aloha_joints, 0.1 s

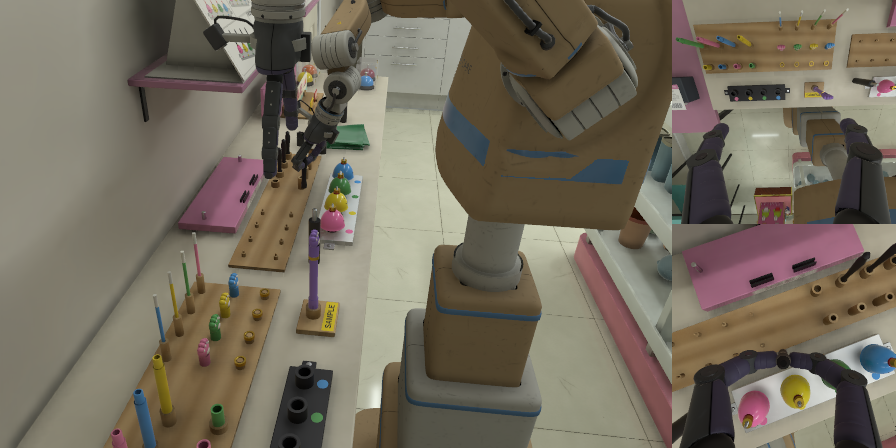R joints 85 37 -112 115 -73 -39 -79, 397 -298 124, 38 -16 -91, -40 -92 0, 9, tips 0 -14 129, 0 11 129. L joints 135 30 -107 111 -83 38 -102, 342 225 409, 0 0 -100, 0 -100 0, 126, tips 0 75 146, 0 -74 147. Torso joints 626. Base. Camera 216 854 677, 7 -85 -52, -99 -10 3
[2.359, 0.515, -1.867, 1.929, -1.447, 0.668, -1.788, 1.00, 0.000, 0.075, 0.146, 0.000, -0.074, 0.147, 1.483, 0.645, -1.960, 2.002, -1.272, -0.675, -1.373, 0.07, 0.000, -0.014, 0.129, 0.000, 0.011, 0.129, 0.626, 0.000, 0.000, 0.000]

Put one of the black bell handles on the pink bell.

[2.361, 0.515, -1.866, 1.929, -1.448, 0.669, -1.789, 1.00, 0.000, 0.075, 0.146, 0.000, -0.074, 0.147, 1.572, 0.417, -2.097, 2.119, -1.358, -0.633, -0.969, 0.00, 0.000, -0.006, 0.125, 0.000, 0.000, 0.123, 0.626, 0.000, 0.000, 0.000]
